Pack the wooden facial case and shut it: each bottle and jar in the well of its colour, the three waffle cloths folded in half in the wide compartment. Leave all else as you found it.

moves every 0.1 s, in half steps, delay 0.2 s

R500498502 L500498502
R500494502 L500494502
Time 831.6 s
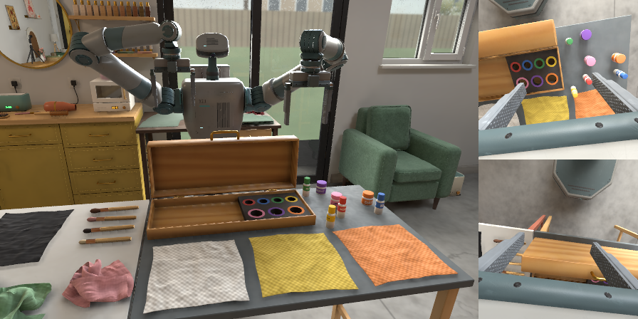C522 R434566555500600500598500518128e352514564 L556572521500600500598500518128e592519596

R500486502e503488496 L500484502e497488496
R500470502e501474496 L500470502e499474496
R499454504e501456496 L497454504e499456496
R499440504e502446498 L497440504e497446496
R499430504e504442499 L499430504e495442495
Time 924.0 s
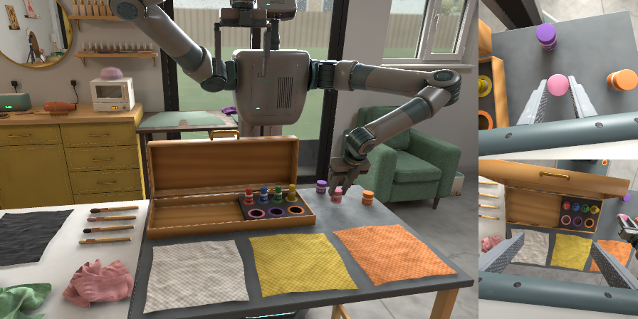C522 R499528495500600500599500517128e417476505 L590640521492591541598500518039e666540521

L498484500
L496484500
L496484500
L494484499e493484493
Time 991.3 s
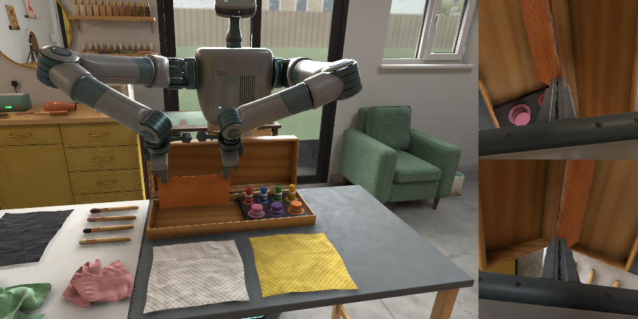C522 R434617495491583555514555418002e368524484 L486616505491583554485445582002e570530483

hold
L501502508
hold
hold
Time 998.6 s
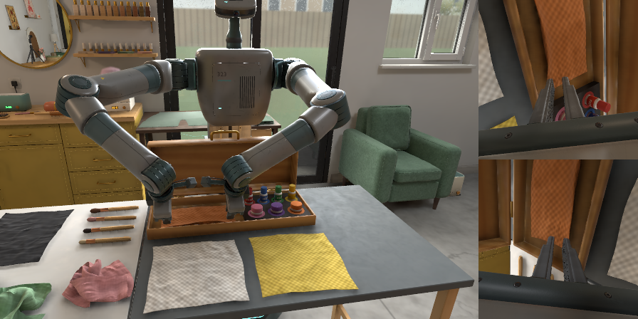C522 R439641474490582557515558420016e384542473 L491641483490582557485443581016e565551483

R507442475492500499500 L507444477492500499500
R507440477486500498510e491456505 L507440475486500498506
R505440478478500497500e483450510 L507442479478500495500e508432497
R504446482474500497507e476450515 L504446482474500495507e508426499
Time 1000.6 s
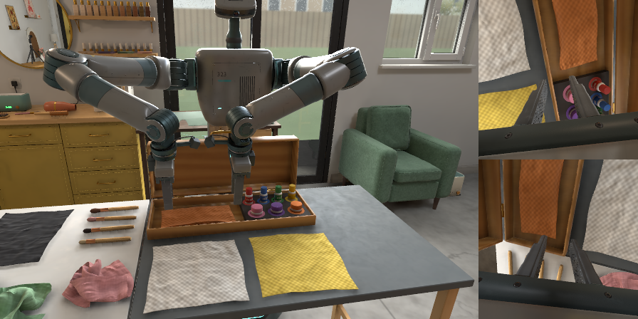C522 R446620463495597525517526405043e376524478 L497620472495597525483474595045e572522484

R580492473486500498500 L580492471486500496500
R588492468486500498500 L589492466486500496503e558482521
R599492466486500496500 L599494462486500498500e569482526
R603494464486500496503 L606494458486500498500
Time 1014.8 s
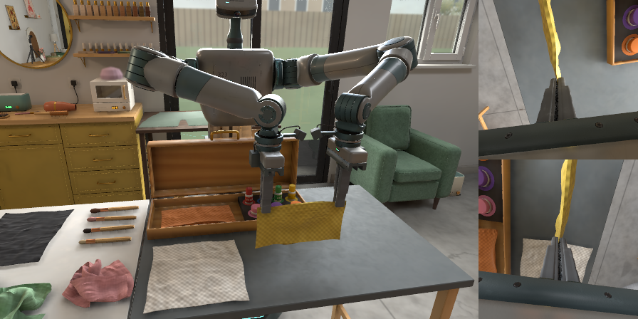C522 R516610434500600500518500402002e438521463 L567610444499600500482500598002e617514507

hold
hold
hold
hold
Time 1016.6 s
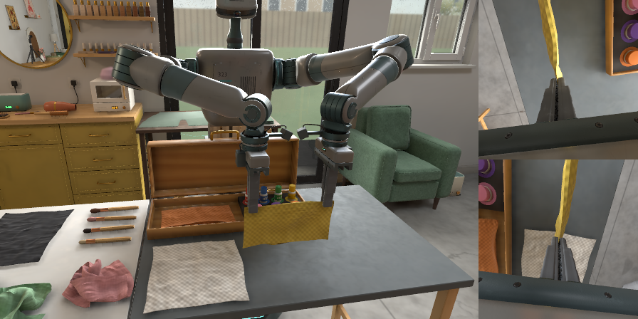C522 R506610434500600500518500402002e430521463 L557610443500600500482500598002e612513504

R416496510510500503500 L416496510508500501500
R410496513510500503500 L410496513510500503500
R405496517512500503500 L405494517510500503500
R403496521512500503500 L403496521512500503500e428510461
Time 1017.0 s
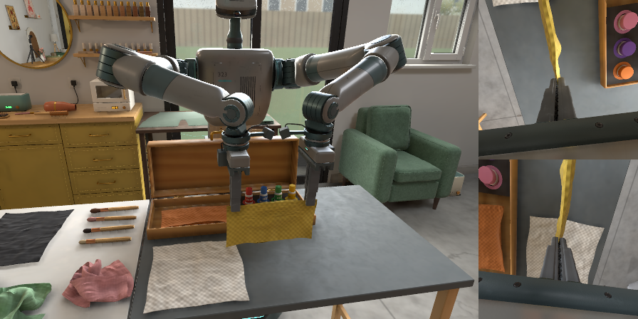C522 R494609434500600504518504402002e420520463 L545609444499600504482496598002e605513499

R402496525514500504500 L403496523514500502500e424508463
R402498527514500504500 L402498527514500502500e424510465
R404498529516500502500 L404498529516500504500e429514469
R407498533516500502500e435504520 L407498535516500504500e431518472
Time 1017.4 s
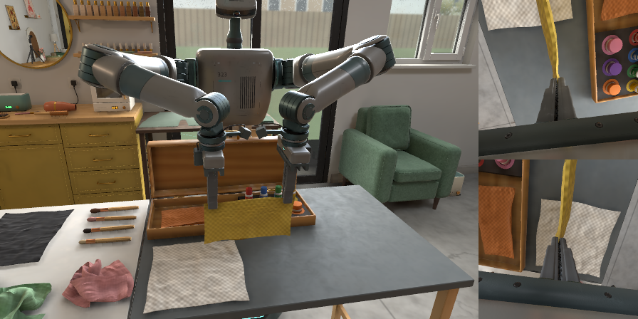C522 R479609437498599510518510402002e407521466 L530609447498599511482489598002e594514493

R409498539518500504500 L411498538516500504500
R412498544518500504500 L412498546516500504500
R416496548518500504500 L413498550516500504500
R419496557518500504500 L419498557516500504500
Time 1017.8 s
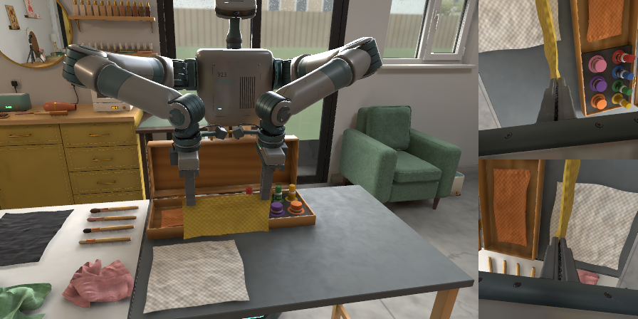C522 R463609442497598519517519403002e395521470 L515609452496598519483481597002e583515489

R424496563518500504500 L424498563518500502500
R433498573518500504500 L433498573518500502500
R442498580518500504500e451506526 L444498580518500504500
R453500587518500504500e459502523 L453500587518500504500
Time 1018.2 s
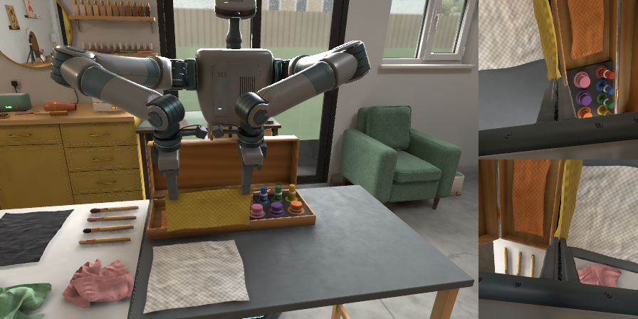C522 R450609451496596528517528405002e384522474 L501609460495596528483472594002e575517486

R461500590518500504500 L461502592518500504500
R467502595518500504500 L467502595518500504500
R468504595518500504500 L470504597518500504500e491516495
R470504597518500504500 L472504595516500504500
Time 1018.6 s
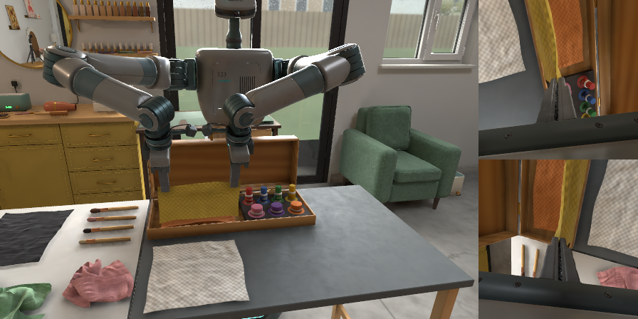C522 R442609464494593536516537408002e376522479 L493609474493593537484463591002e571519485

R476506598516500504500 L476506598516500502500
R480508598516500504500 L480510596516500502500
R483512595516500502500e478514515 L483514595516500502500
R485516589516500502500 L485518589516500504500
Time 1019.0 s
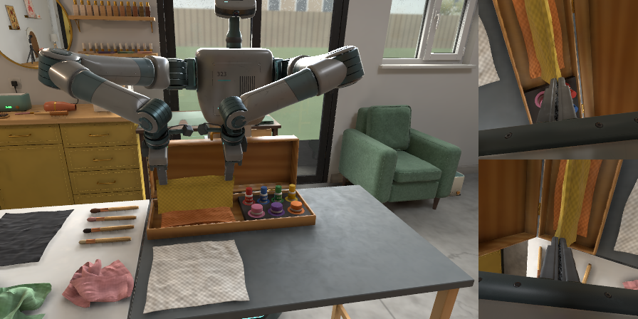C522 R438611480492589544516545412002e370524483 L489610489492589544484455588002e570521484

R486520581514500502500 L488520581514500504500
R489520571512500503500 L489520573512500503500
R490520563512500503500 L492520566512500501500e495528495
R492518553510500503500 L491518555510500501500e492522497
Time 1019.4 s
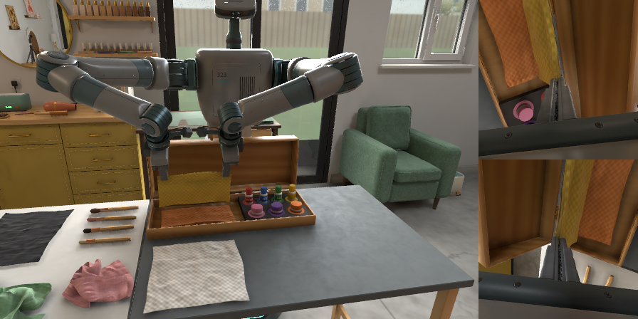C522 R435613493491585551515552416002e366526485 L486613503491585551485448584002e570525484

R493516543508500501500 L495516544508500501500
R496514534506500501500 L496514532506500501500
R497506524 L499508524
R500502516
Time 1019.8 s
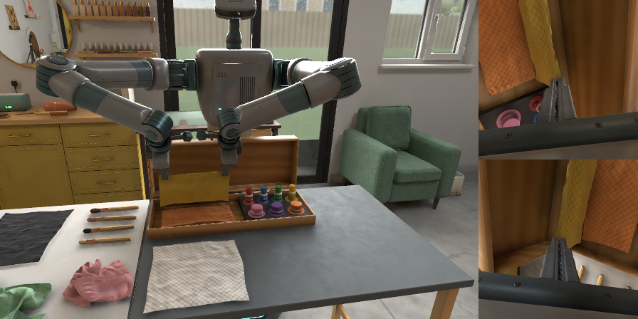C522 R433617502490583555515556419002e365530486 L485617511490583556485444581002e569529483

hold
hold
hold
hold
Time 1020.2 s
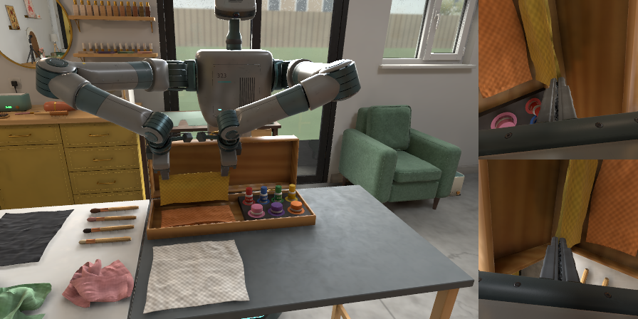C522 R433618504490582556514557419002e364531486 L484618513490582557485442580002e569530483

hold
hold
R504498502 L504498502
hold
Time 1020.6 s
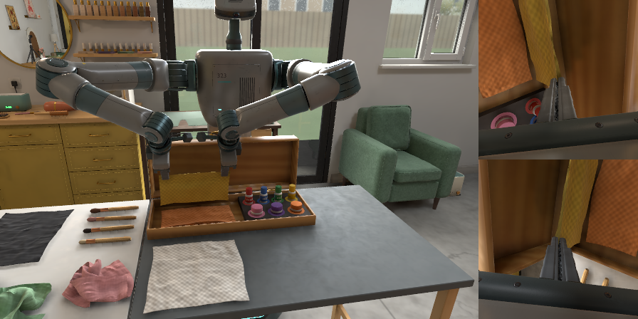C522 R433618504490582556514557419002e364531486 L484618513490582557485442580002e569530483

hold
L504500502
hold
hold
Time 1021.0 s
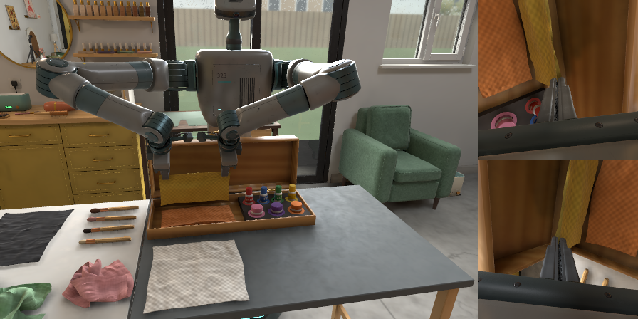C522 R433618504490582556514557419002e364531486 L485618513490582557485442580002e569530483

L502498504
hold
R502498502
L502498502
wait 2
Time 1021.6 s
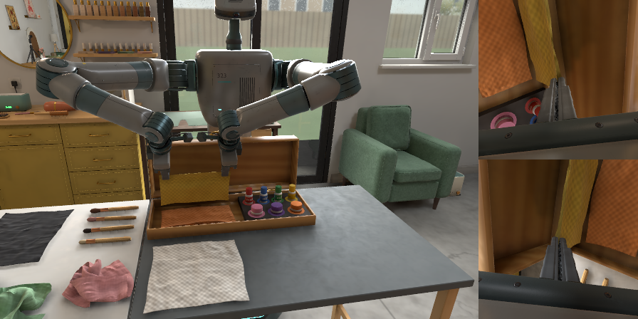C522 R433618504490582556514557419002e364531486 L485618513490582557485442580002e570530483

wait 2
R502502502 L502502502
R502506502 L504506502
R504510502 L504510502
R504514500 L504514502
R504518498 L504518498
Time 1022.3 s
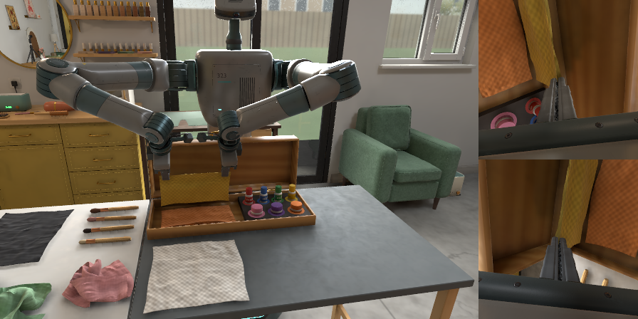C522 R433618504490582556514557419002e365531486 L485618513490582557485442580002e569530483

R504522497 L504522497
R503520490 L505520489
R504518482 L506518483
R507514477 L507516477
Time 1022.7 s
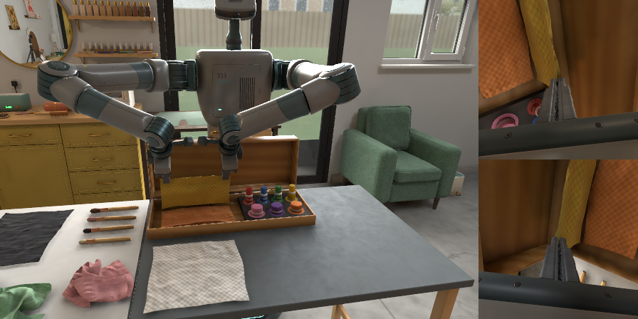C522 R434621503490582557514557419002e365533485 L485621513490582557485442580002e570532483

R507514475 L507514475
R507514473 L507514473
R507516475 L507516475
R507516475498500500500 L507518475
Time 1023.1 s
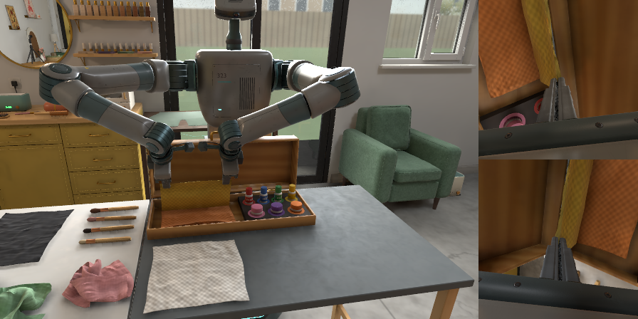C522 R435624499490582557514558420002e367535484 L486624509490582557486442580002e570535483

R507518477 L507520477
R505518476 L507520477
R505520476 L505520478
R505520476 L505520478
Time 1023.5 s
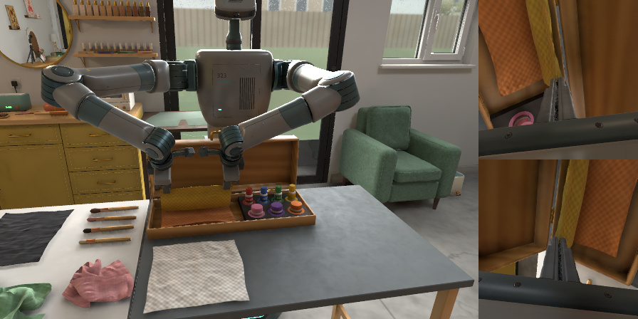C522 R436627495490582556515557419002e369536482 L487627504490582557485442580002e570537483

R507520477e522506485 L505520478
R507520477 L507520479
R507520479 L507520479
R505520478 L507520479
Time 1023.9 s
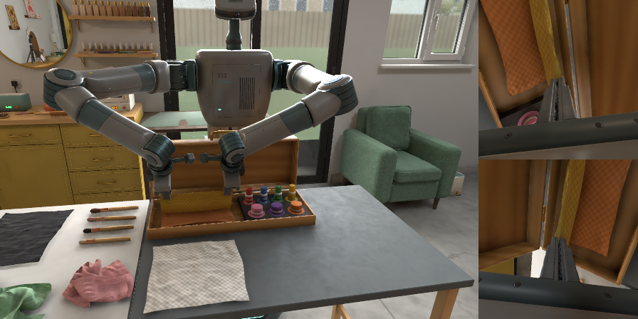C522 R436631491490582556515557419002e372538481 L487631500490582557485442580002e569540483

R504522480 L505520478
R504522480 L505522478
R507522479 L505522478
R507522479 L507522479
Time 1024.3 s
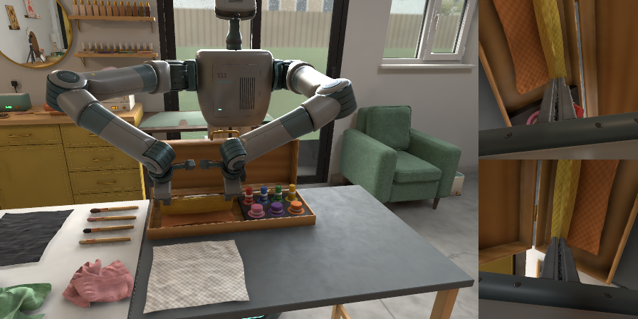C522 R437634487490582556515557419002e374539479 L488634497490582557485442580002e568543483

R507522479 L507522479
R506522481 L506522481
R504522480 L506524481
R504522480 L504524480
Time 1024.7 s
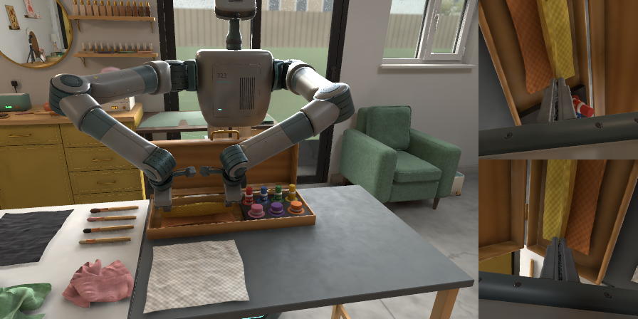C522 R438638483490582556515557419002e377542477 L489638493490582557486442580002e567546483

R504522480 L504524480
R506522483 L504522482
R506520485 L506520485498500502500
R505514489 L505516489
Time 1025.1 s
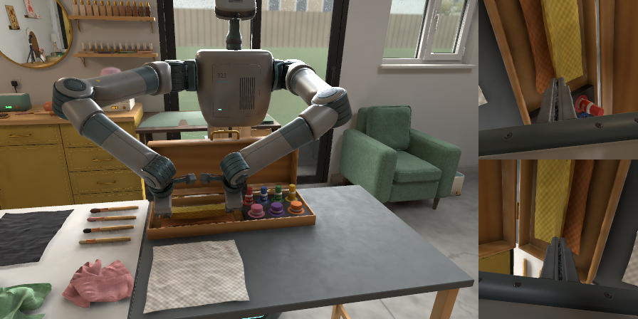C522 R438642480490582556515557419002e379544476 L489642489490582557485442580002e566549483

R503510492 L503512492
R502506496 L502506496500500500500
hold
hold
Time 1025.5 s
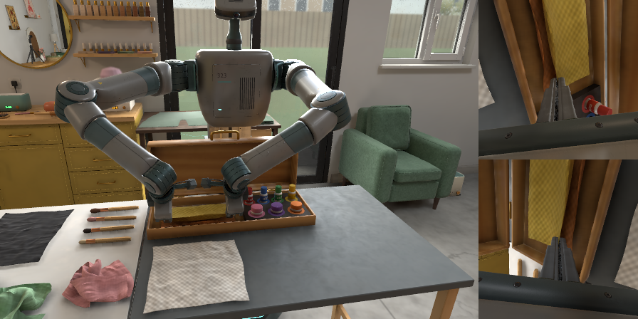C522 R439645478490582556515557419002e381546475 L490645487490582556486443581002e565552483

hold
hold
R502496502500500500514 L502498502500500500514
hold
hold
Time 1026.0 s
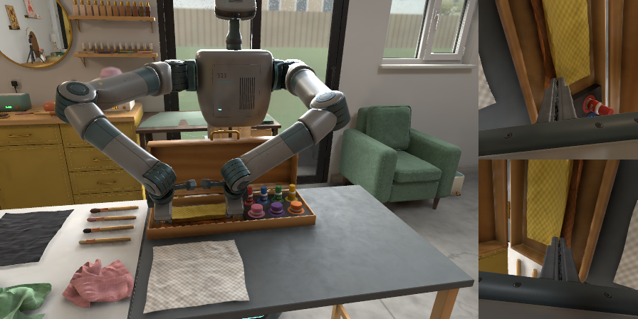C522 R439645477490582556515557419002e382546475 L490645487490582556486443581002e565552483

hold
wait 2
R502496500 L502494500
R502492498 L502492498
R503486494 L503486494
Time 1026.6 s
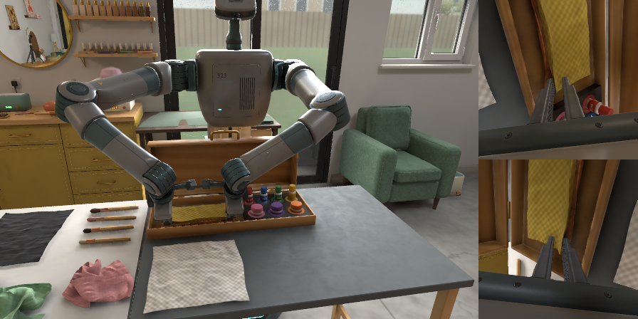C522 R439645477490582556515557419016e382546475 L490645487490582557486443581016e565552483

R503482490 L503482490e492488497
R504476486 L504476486
R504472484 L504472484
R504466480 L506468481
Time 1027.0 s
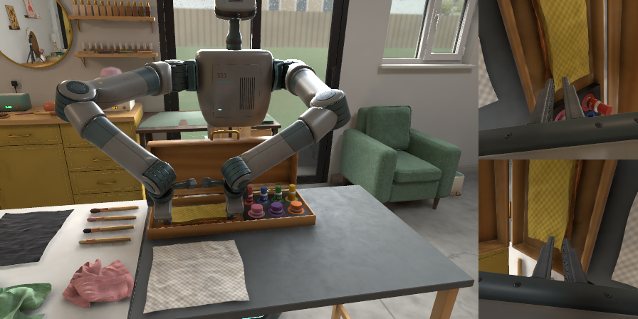C522 R439643476490582556515557419016e382546475 L490643485490582557486443581016e565551483

R507460479 L507460479
R507454477e513474491 L507454477
R507448477500500500504 L505448476498500500504
R507442477494500499500 L505444476492500499500
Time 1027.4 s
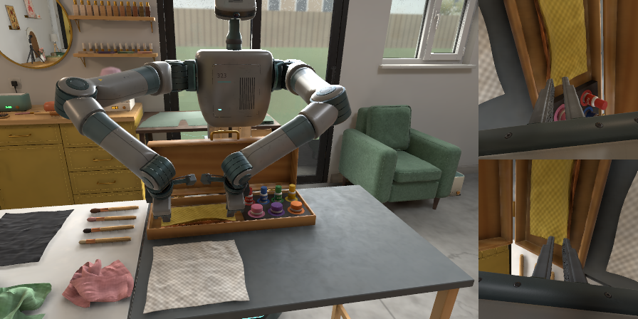C522 R439638472490582556515557419016e382543474 L491638482490582556486443581016e565548483

R505440476486500498508 L507440477486500498506
R504440480478500497500 L507442479478500497500
R504446482474500495507 L506446483474500495507
R504452486470500494500 L504452486470500494500
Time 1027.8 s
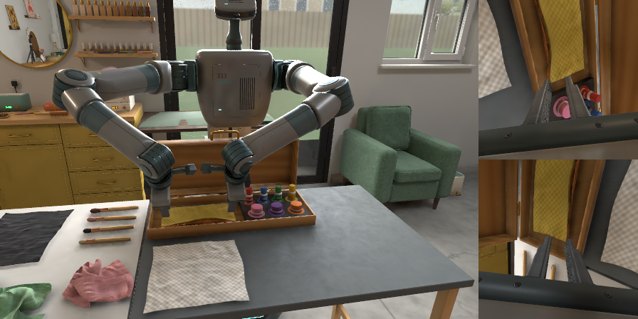C522 R440630468491585553515553417026e382538474 L491630478490584553485446583026e566541482

R503460488470500494507 L503460488470500494507
R503470492472500495500 L503468492472500497500
R504478497476500495500 L502476496476500497500
R502486498 Le500466504
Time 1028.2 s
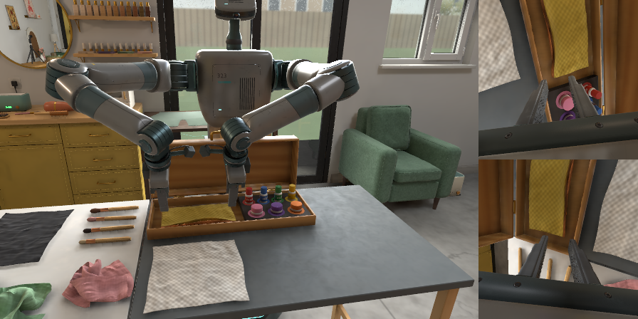C522 R441622466493592538516539409040e377531478 L492622475493592539484461591040e568530483

R504492500492500499500
R502496502
hold
hold
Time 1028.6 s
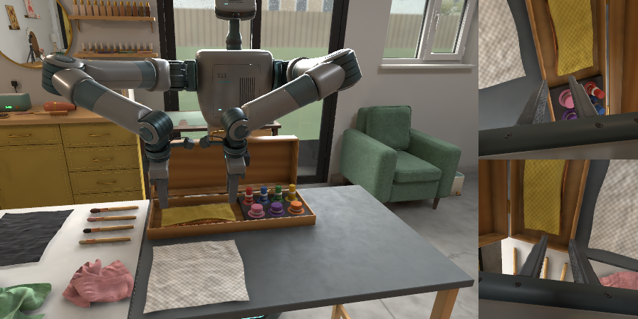C522 R441620465495595531517531406040e373528480 L492620474494595531483469594040e569523484

hold
R500498498496500500503 L502498498496500500500
R501498490494500499504 L503498492492500497504
R502498480488500499500 L504498480488500497500
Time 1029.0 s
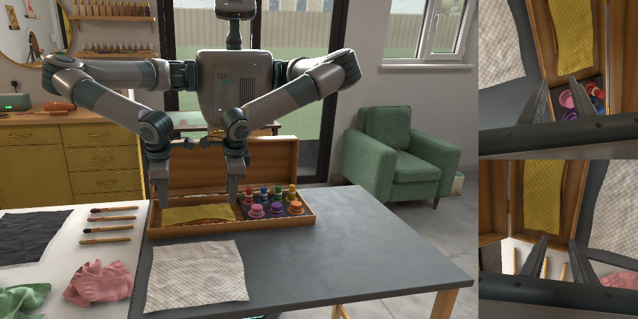C522 R441620465495595530517531406040e373528480 L492620474494595531484469593040e569523484

R504498470486500498500e504490498 L503498472484500496500
R505498460484500498500 L505500458482500498500
R504498450482500498504 L506500450482500498504
R505500438480500498500 L508502436480498498500
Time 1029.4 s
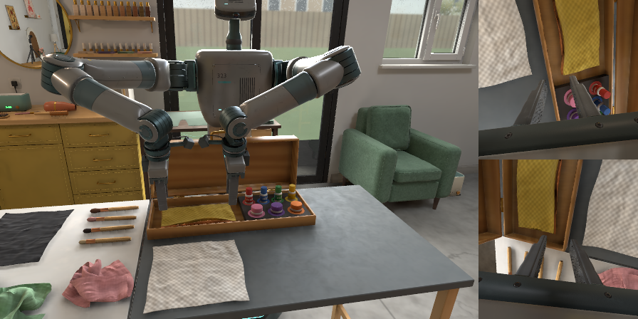C522 R441620462496597525517525405044e372528481 L492620471496597525483475595044e568521484

R507502426480500496500 L507502426480498496500
R508506414480500496500 L508504414478500495500
R507510406480500498500 L509508406480500496500
R508520400480500498500 L510520400480500496500
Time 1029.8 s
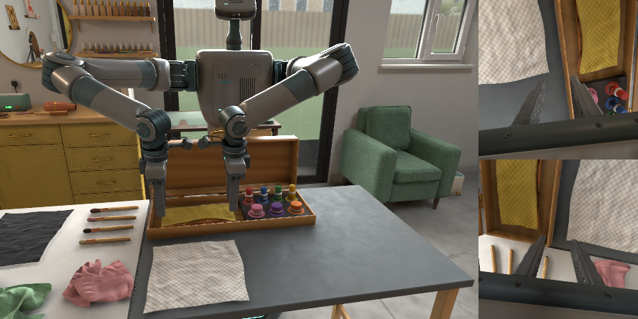C522 R442621451497599515517515403048e373527480 L493621460497599515482485597048e566520484

R510534398482500498503e535522476 L510534398482500498500
R510550402484500498500e542530473 L512550403484500498500
R509560410486500498500e546536471 L511562411486500498500
R507566424 L509568425
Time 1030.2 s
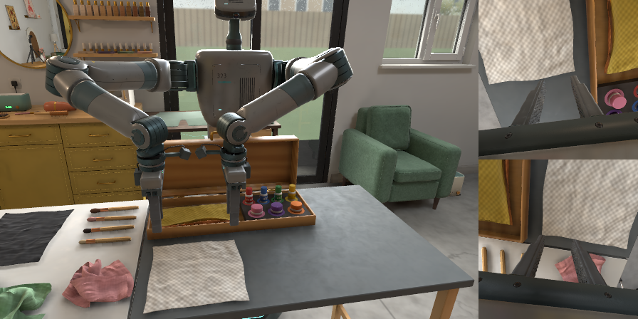C522 R443625435499600506517506402051e377529478 L494625444499600505482495598048e562522483

R507568440 L509568439
R505562456496500500500 L507562457496500500500
R506554470 L508556471
R504540482 L504542482
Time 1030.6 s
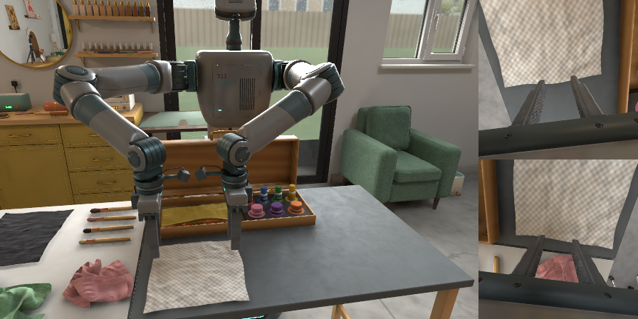C522 R444636423499600501518502402051e384535473 L496635432500600501482499598048e557532482

R505528491 L503530490
R502516496 L502516496
R502506498
hold
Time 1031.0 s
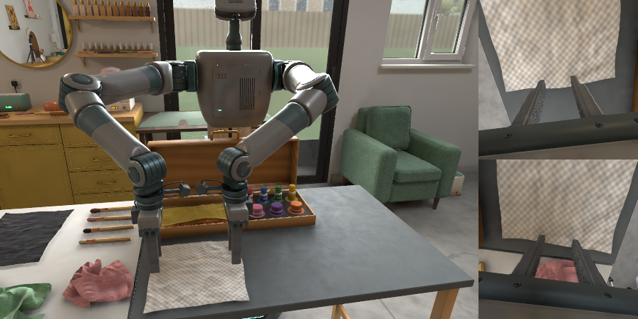C522 R444643419499600501518501402051e387540472 L496643428500600500482500598048e554539481

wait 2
R502504504 L502504502
R502514504 L502514504
R502528504 L502528504e486524500
R502538502498500498500 L501538506e488528503
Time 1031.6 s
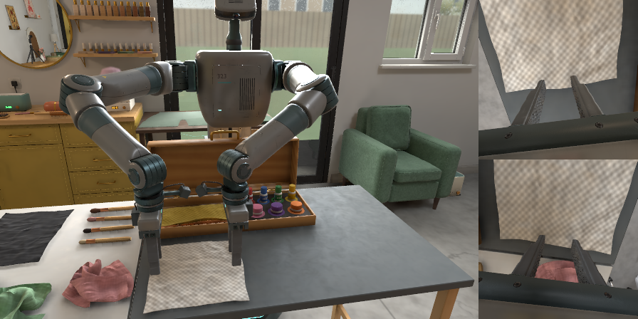C522 R444643419499600500518500402051e388541471 L496643428500600500482500598048e554540481

R504538502 L501538506
R504530502 L501530506
R503516504 L502516504
hold
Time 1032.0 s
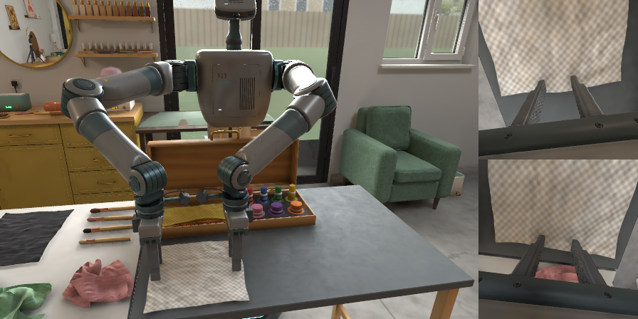C522 R444649419500600500518500402051e388544471 L496649428500600500482500598048e552543481

hold
R502498502
hold
hold
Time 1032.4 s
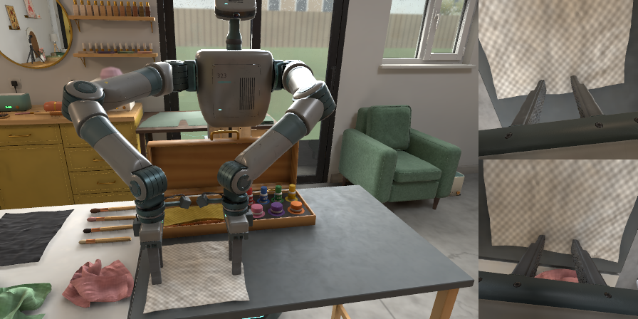C522 R445651419501600500518500402051e389545471 L496651429500600500482500598048e552545482

R502498502 L500500502
R502502502 L502502502
R502504502 L502504502
R500506502 L502504502
R500506502 L502506502
R502506504 L502506504
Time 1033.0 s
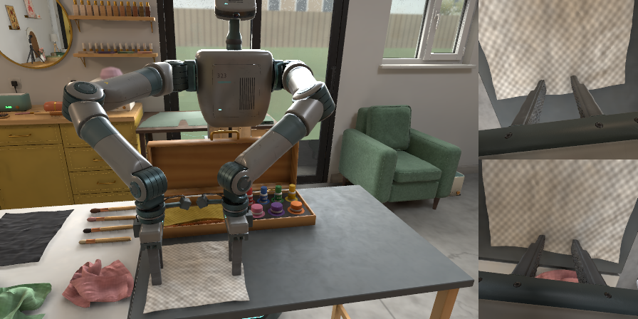C522 R445652419501600500518500402051e389546471 L496652429500600500482500598048e552545482

R502506504500500500497 L502506504
R502506504500500500496
R500504502
hold
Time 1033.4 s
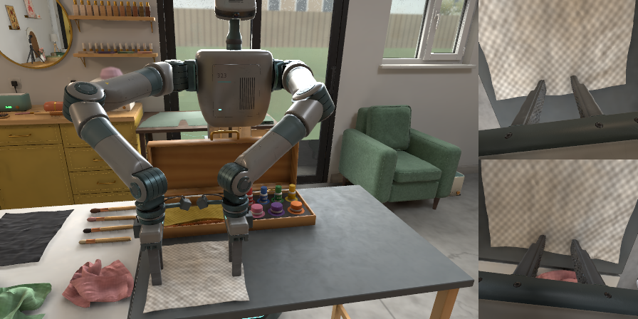C522 R445652419501600500518500402048e389546471 L496652429500600500482501598048e552546482

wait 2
R500504502500500500496 L502506504500502500495
hold
L502504502
hold
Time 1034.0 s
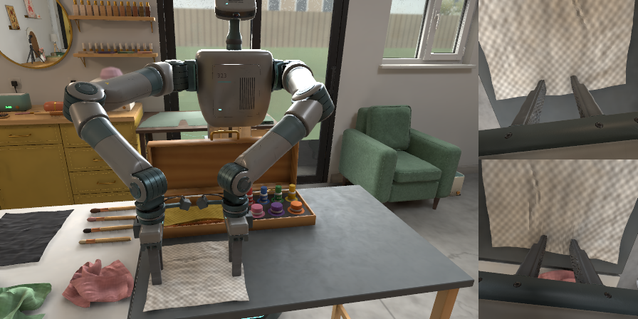C522 R445652419501600500518500402044e389546471 L496652429500600500482500598045e551546482

R502504502500500502493 L502504502500500500494
hold
hold
hold
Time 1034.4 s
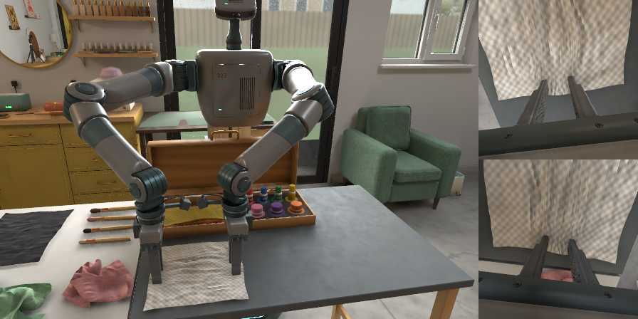C522 R445652419501600500517500402038e389546471 L496652429500600500483500598039e551546482

R502504504500498500495 L502504502500500502493
hold
L502502502
hold
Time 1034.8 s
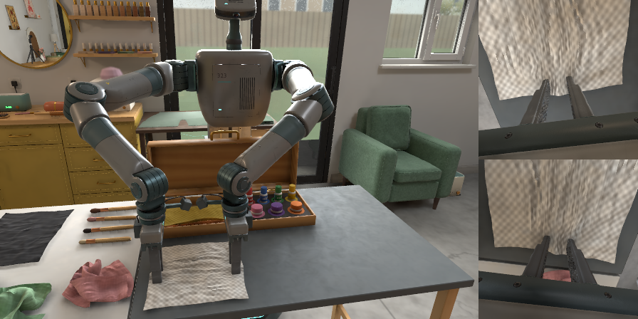C522 R445652419500600500518500402033e390546471 L496652429500600500483500598032e551546482

R500504504500500500493 L502504502500500500494
hold
hold
hold
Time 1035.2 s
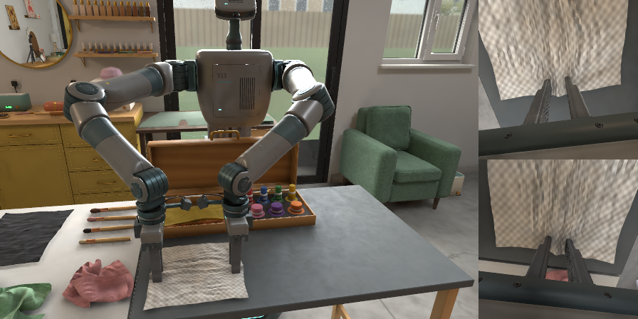C522 R445652419500600500518500402027e390546471 L496652429500600500482500598027e552546482

R500504502500500500495 L502504502500500500494
hold
hold
hold
